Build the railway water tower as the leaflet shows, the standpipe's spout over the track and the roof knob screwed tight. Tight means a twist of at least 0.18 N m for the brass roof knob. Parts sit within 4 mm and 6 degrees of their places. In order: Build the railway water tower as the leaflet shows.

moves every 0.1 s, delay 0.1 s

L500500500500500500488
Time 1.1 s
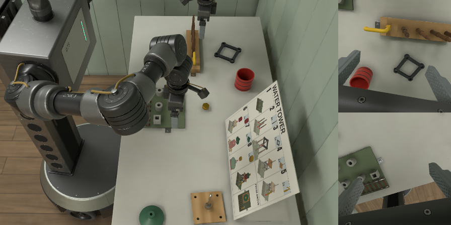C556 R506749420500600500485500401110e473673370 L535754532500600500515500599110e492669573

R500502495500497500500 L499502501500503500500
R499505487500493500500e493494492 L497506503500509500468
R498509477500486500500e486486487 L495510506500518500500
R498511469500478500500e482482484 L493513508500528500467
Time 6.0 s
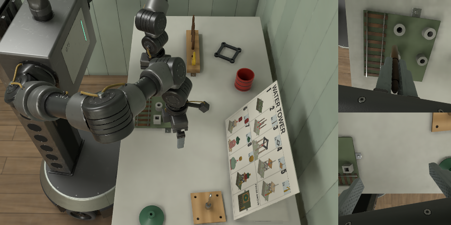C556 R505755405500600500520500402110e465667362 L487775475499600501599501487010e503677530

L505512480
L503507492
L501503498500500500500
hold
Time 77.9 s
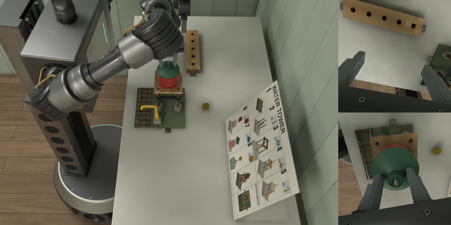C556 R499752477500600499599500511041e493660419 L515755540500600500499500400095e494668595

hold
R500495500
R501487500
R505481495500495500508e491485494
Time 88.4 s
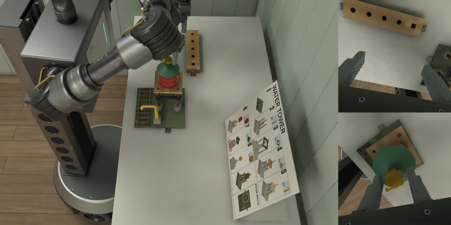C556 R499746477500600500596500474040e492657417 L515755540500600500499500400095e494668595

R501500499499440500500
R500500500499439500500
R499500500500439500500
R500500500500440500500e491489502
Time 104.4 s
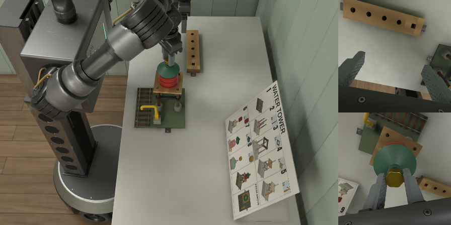C556 R499746477500600500454500589028e487651420 L515755540500600500499500400095e494668595

R500501500501562500500
R500500500500561500500e507509498
R500500500500561500500
R500500500501563500500
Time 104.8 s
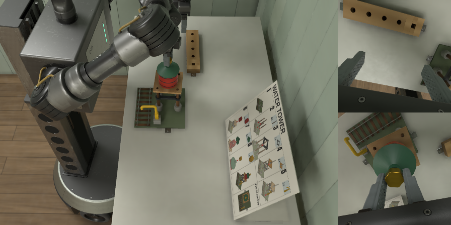C556 R499746477500600500540500592028e491656418 L515755540500600500499500400095e494668595

R500500500501562499500e507510497
R500501500500561500500
R499501501500562500500e502503500
R500500500501562499500e499498500
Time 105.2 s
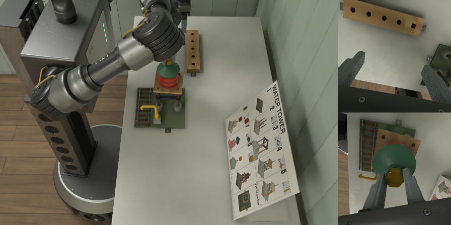C556 R499746477500600500596500527028e494660417 L515755540500600500499500400095e494668595

R500500500501562499500
R500501500501562500500e503505498
R500501500501558500500e499499500
R500500500500538500500
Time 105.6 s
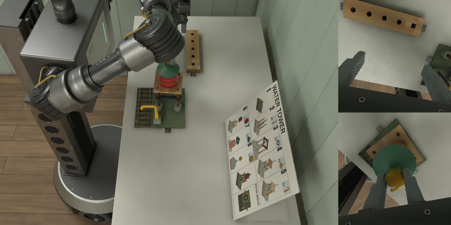C556 R499746477500600500582500443028e494661417 L515755540500600500499500400095e494668595

R500500500500515499500
hold
hold
R500500500500500500500
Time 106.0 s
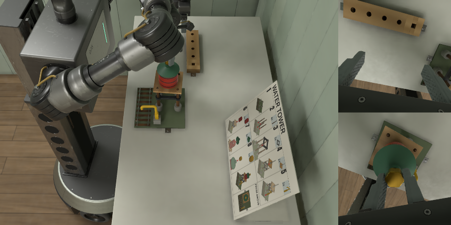C556 R499746477500600500559500419028e494660417 L515755540500600500499500400095e494668595

R500500500
R500500500500499500512
R500500500500497499500
R500500500500483499500
R500500500500461500500e494491502
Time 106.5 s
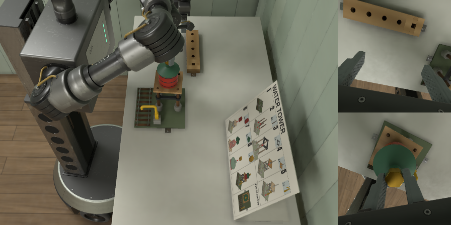C556 R499746477500600500560500420031e494660417 L515755540500600500499500400095e494668595

R500500500499444500500
R499500499499438500500
R499500499500438500500
R500500500500439500500e491489502
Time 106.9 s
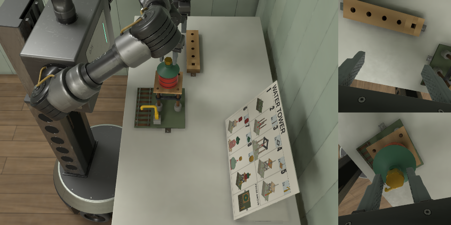C556 R499746477500600500597499477040e491656418 L515755540500600500499500400095e494668595

R501500500500437500500
R500499500500438500500
R500499500500438500500e491489503
R500500500500438500500
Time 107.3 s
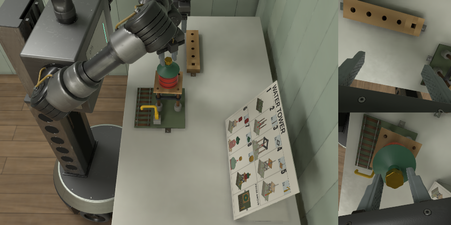C556 R499746477500600500580500560040e488652419 L515755540500600500499500400095e494668595

R500500500500438500500
R499500500500438500500e490489505
R500500500500438499500
R500500500500438499500
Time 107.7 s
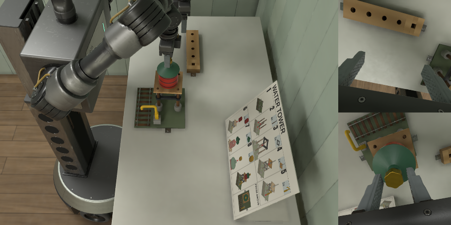C556 R499747477500600500504500600040e484648421 L515755540500600500499500400095e494668595

R500500500500437500500
R500499499500439500500e488490506
R500499499500438500500
R499500500499437500500
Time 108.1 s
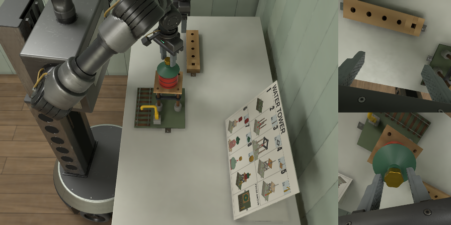C556 R499747477501600500426500567040e480644423 L515755540500600500499500400095e494668595

R499500500500452500460
R500500500500475500500
hold
hold
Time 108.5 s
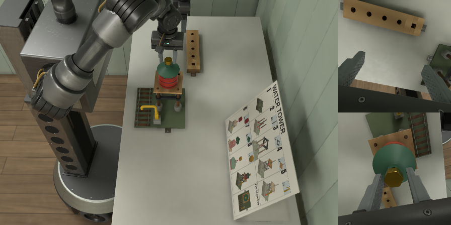C556 R499746477501600500400501507032e477642425 L515755540500600500499500400095e494668595

hold
hold
R500500500500514500500
R500500500500537500500e505503497
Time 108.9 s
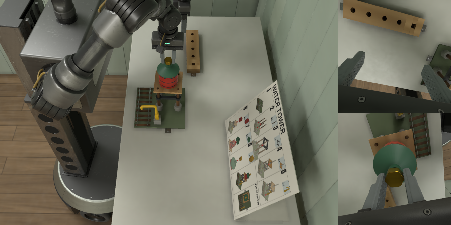C556 R499746477501600500400501508029e477642425 L515755540500600500499500400095e494668595

R500500500501555500500
R500500500501562500500
R500500500500563500500e510509494
R500500500500563500500
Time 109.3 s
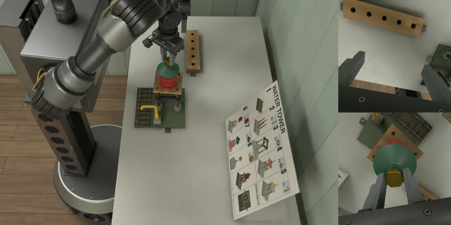C556 R499746477501600500433500575029e480644423 L515755540500600500499500400095e494668595

R499500500501562500500
R500500500501563500500e509509494
R500500500501562500500
R500500500501563500500
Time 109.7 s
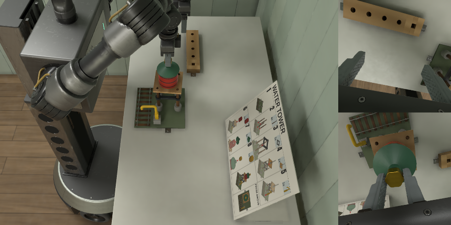C556 R499747477500600500516500599029e484648421 L515755540500600500499500400095e494668595

R499500500501563500500
R500500501501563500500e508509496
R500500501501563500500
R500500500501563500500
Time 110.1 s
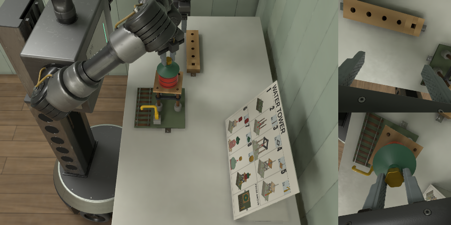C556 R499747477500600500587500550029e488652419 L515755540500600500499500400095e494668595

R500500500501564499500
R500500500500564500500e507509498
R500500500500563500500
R500500500500563500500
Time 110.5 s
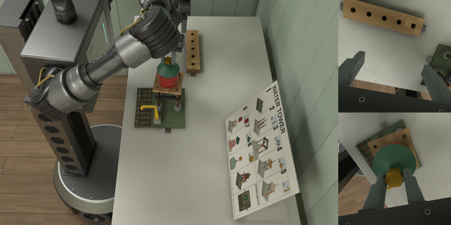C556 R499747477500600500593500464029e491657418 L515755540500600500499500400095e494668595

R500500500500551500500
R500500500500527500500
hold
hold
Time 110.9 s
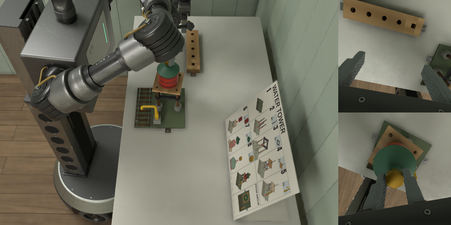C556 R499746477500600500560500420028e494660417 L515755540500600500499500400095e494668595

hold
R500500500500493500500e498496500
R500500500500486500520
R499500500500489500500
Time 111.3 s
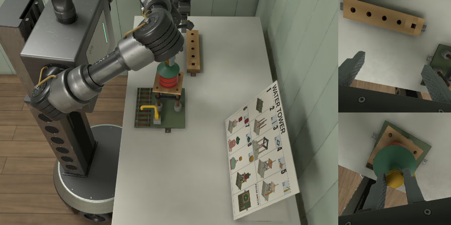C556 R499747477500600500565500424028e494660417 L515755540500600500499500400095e494668595

hold
hold
R500498499
R500492499
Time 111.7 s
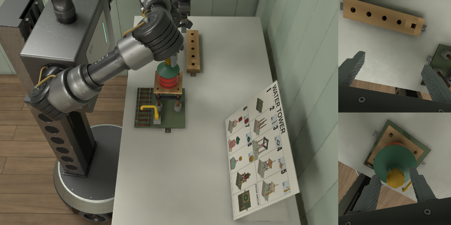C556 R499746477500600500570500429048e493659417 L515755540500600500499500400095e494668595

R499484498500499500500
R491476492500496500500
R482472484500491500500
R472472474500485500500
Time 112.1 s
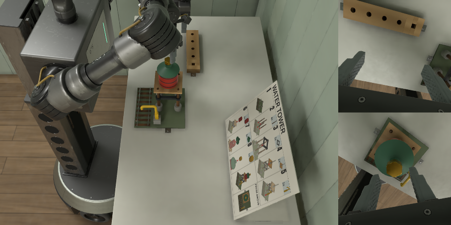C556 R497739475500600500573500432048e491655415 L515755540500600500499500400095e494668595

R464473466500481500500e482477464
R463476464500481501500e481478462
R466479468500484501500e482483466
R475484477499489501500
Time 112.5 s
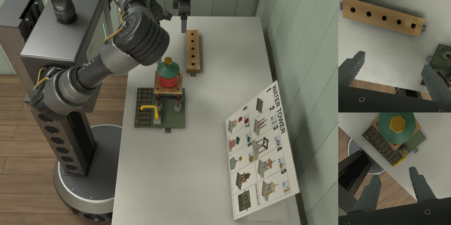C556 R483729462501600501588500452048e484646401 L515755540500600500499500400095e494668595

R484489485499493501500
R492495493
hold
hold
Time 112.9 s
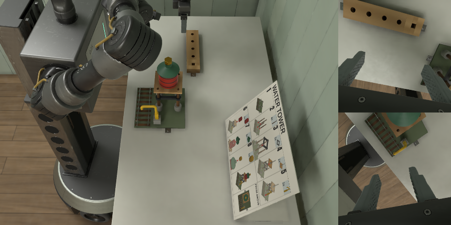C556 R477725457500600500591500459048e480643394 L515755540500600500499500400095e494668595

hold
hold
hold
hold
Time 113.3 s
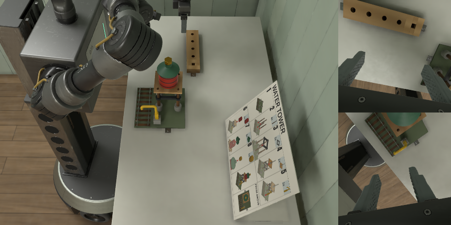C556 R477725457500600500591500459048e480643394 L515755540500600500499500400095e494668595

hold
hold
hold
hold
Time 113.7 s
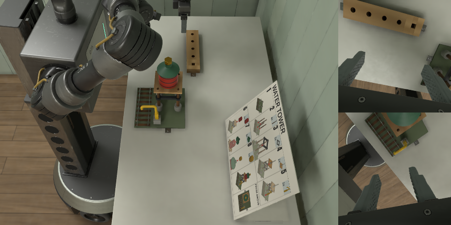C556 R477725457500600500591500459048e480643394 L515755540500600500499500400095e494668595

done
